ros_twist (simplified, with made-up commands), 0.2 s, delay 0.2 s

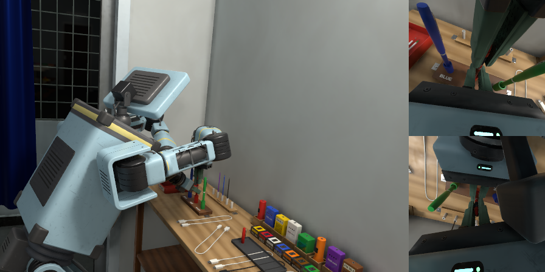R 527 34 127, 1 1 -100, -40 92 1, 9. L 527 34 77, 82 5 -56, 5 -100 -1, 9. Base. Camera -399 -1254 678, 58 79 -21, 82 -57 9

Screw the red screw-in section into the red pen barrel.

right_twist: {linear: {x: -0.001, y: -0.005, z: 0.000}, angular: {x: 0.03, y: 0.02, z: -2.04}}
right_gripper: {position: 0.000}
left_twist: {linear: {x: 0.000, y: 0.000, z: 0.000}, angular: {x: 0.00, y: 0.00, z: 0.00}}
left_gripper: {position: 0.000}
cmd_vel: {linear: {x: 0.000, y: 0.000}, angular: {z: 0.00}}
